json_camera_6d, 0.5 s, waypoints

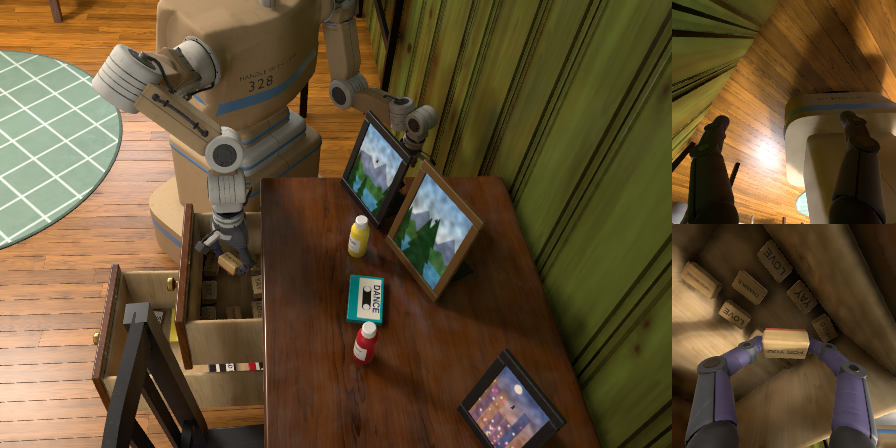R -223 82 1326, -9 64 76, -77 -52 35, 44, tips 0 -29 146, 0 31 146. L 189 -143 1862, -18 58 80, -64 55 -54, 126, tips 0 75 146, 0 -74 147. Camera 1709, 8 -65 -76
{"right": {"position": [-0.223, 0.082, 1.326], "rotation": [-0.627, 0.556, -0.546, -0.774, -0.524, 0.355], "gripper": 0.044, "thumb": [0.000, -0.029, 0.146], "index": [0.000, 0.031, 0.146]}, "left": {"position": [0.189, -0.143, 1.862], "rotation": [0.749, 0.606, -0.269, -0.638, 0.549, -0.540], "gripper": 0.126, "thumb": [0.000, 0.075, 0.146], "index": [0.000, -0.074, 0.147]}}

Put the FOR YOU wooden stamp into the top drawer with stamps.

{"right": {"position": [-0.225, 0.132, 1.380], "rotation": [-0.593, 0.577, -0.562, -0.801, -0.494, 0.338], "gripper": 0.029, "thumb": [0.000, -0.013, 0.141], "index": [0.000, 0.008, 0.139]}, "left": {"position": [0.189, -0.143, 1.862], "rotation": [0.749, 0.606, -0.268, -0.638, 0.549, -0.539], "gripper": 0.126, "thumb": [0.000, 0.075, 0.146], "index": [0.000, -0.074, 0.147]}}
